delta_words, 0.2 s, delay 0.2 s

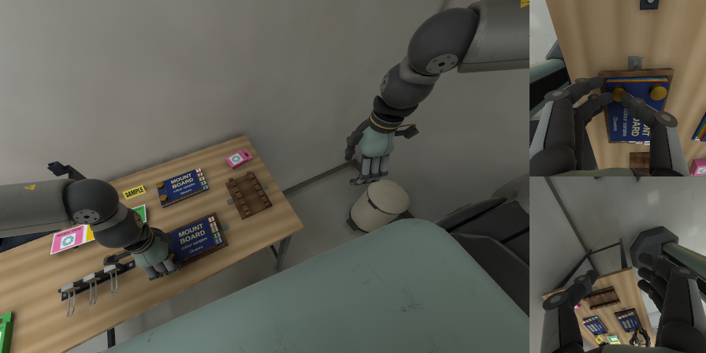R 243 427 329, 0 100 0, 20 0 -98, 60, tips 0 -39 145, 23 38 146, 0 38 146, -23 38 146. L -280 605 141, 0 100 0, -34 0 94, 9, tips 0 13 142, 23 -29 147, 0 -14 144, -23 -29 146. Base. Head -22 55. Camera 656, 0 82 57, 100 0 0

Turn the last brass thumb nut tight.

R left 2 away 1 tipaway 0 open 1t500500500i500500500m500500500r500501500 L left 1 up 11 tipaway 0 close 1t500500501i500499500m500502502r500500500 B500500500
